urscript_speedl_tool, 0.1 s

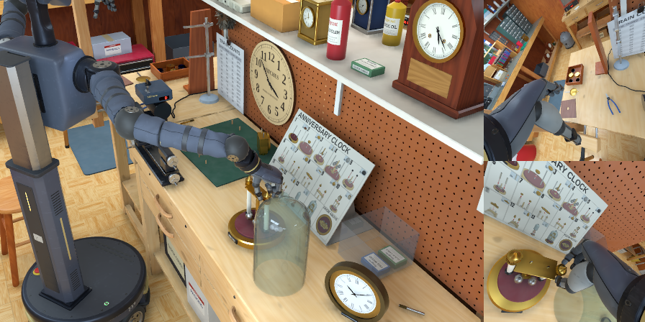R 81 933 1261, 0 100 1, 95 0 31, 15, tips 15 26 125, 15 69 126, 6 43 74, -10 40 66, -21 39 60. L -582 654 2195, 0 100 0, -48 0 -88, 96, tips 15 12 123, 21 -106 124, 4 -106 125, -13 -107 122, -28 -104 102. Base. Camera 1111, 0 54 84, 100 0 0

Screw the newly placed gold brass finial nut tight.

speedl(in_tool([-0.003, -0.003, 0.000, -0.01, 0.03, -0.94]), a=5) # right
rq_move(214) # right
set_thumb([0.000, 0.000, 0.000]) # right
set_index([0.000, 0.000, 0.000]) # right
set_middle([0.000, 0.000, 0.000]) # right
set_ring([0.000, 0.000, 0.000]) # right
set_little([0.000, 0.000, 0.000]) # right
speedl(in_tool([0.000, 0.000, 0.000, 0.00, 0.00, 0.00]), a=5) # left
rq_move(0) # left
set_thumb([0.000, 0.000, 0.000]) # left
set_index([0.000, 0.000, 0.000]) # left
set_middle([0.000, 0.000, 0.000]) # left
set_ring([0.000, 0.000, 0.000]) # left
set_little([0.000, 0.000, 0.000]) # left
set_base([0.000, 0.000, 0.00])
